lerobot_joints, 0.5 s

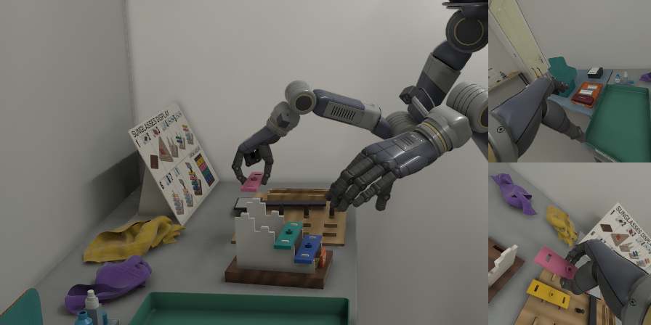R joints 25 33 -32 81 2 -74 25, 607 -259 966, 3 0 -100, 95 -30 3, 33, tips 15 22 124, 23 70 125, 6 70 125, -10 42 56, -22 42 51. L joints 14 17 17 117 14 -75 7, 512 351 1100, 46 -15 -87, -80 -49 -34, 96, tips 15 12 123, 21 -106 124, 4 -106 125, -13 -107 122, -28 -104 102. Torso joints 692. Base. Camera 791 1337 1438, -10 -96 -26, -99 11 -4
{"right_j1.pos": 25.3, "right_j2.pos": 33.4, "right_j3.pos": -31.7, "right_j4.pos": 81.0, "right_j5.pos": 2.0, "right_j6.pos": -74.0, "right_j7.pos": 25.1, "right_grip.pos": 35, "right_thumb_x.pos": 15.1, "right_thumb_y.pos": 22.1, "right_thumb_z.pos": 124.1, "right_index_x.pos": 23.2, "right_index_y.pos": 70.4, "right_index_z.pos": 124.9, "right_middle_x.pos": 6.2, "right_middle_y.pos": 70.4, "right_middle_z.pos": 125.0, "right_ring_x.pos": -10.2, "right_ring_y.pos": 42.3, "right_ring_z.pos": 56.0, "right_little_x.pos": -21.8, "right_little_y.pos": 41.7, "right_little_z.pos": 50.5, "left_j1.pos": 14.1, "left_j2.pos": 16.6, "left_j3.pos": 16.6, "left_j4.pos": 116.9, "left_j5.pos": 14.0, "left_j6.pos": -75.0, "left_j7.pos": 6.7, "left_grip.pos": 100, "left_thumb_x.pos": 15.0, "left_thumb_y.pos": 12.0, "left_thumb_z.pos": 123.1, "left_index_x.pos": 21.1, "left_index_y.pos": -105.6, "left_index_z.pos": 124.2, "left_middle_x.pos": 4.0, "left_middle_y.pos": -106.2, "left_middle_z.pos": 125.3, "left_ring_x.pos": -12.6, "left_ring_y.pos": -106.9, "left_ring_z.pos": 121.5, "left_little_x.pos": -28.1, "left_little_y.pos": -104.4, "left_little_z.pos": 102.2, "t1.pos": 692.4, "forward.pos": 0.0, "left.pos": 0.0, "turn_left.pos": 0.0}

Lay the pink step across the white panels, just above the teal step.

{"right_j1.pos": 9.7, "right_j2.pos": 38.5, "right_j3.pos": -33.5, "right_j4.pos": 84.5, "right_j5.pos": -4.9, "right_j6.pos": -88.0, "right_j7.pos": 42.0, "right_grip.pos": 20, "right_thumb_x.pos": 16.2, "right_thumb_y.pos": 38.8, "right_thumb_z.pos": 120.3, "right_index_x.pos": 22.5, "right_index_y.pos": 62.5, "right_index_z.pos": 123.1, "right_middle_x.pos": 5.5, "right_middle_y.pos": 62.6, "right_middle_z.pos": 122.2, "right_ring_x.pos": -10.0, "right_ring_y.pos": 41.9, "right_ring_z.pos": 56.1, "right_little_x.pos": -21.2, "right_little_y.pos": 41.0, "right_little_z.pos": 50.9, "left_j1.pos": 14.1, "left_j2.pos": 16.6, "left_j3.pos": 16.6, "left_j4.pos": 116.9, "left_j5.pos": 14.0, "left_j6.pos": -75.0, "left_j7.pos": 6.7, "left_grip.pos": 100, "left_thumb_x.pos": 15.0, "left_thumb_y.pos": 11.9, "left_thumb_z.pos": 123.1, "left_index_x.pos": 21.1, "left_index_y.pos": -105.6, "left_index_z.pos": 124.2, "left_middle_x.pos": 4.0, "left_middle_y.pos": -106.2, "left_middle_z.pos": 125.3, "left_ring_x.pos": -12.6, "left_ring_y.pos": -106.9, "left_ring_z.pos": 121.5, "left_little_x.pos": -28.2, "left_little_y.pos": -104.4, "left_little_z.pos": 102.2, "t1.pos": 692.4, "forward.pos": 0.0, "left.pos": 0.0, "turn_left.pos": 0.0}
